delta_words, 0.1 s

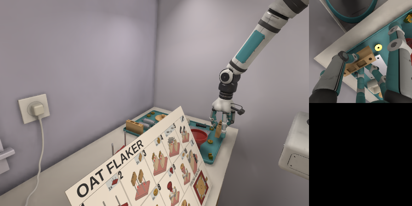R 344 399 762, 0 100 0, -87 -1 49, 19, tips 0 -19 147, 99 -32 140, 9 14 146, -9 14 146, -101 -33 139. Base. Camera 1259, 1 36 93, 100 -4 0

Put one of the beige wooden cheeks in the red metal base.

R left 12 up 47 near 5 ccw 7 close 15t500514493i495502503m496489494r503490495l500500500 B500500500
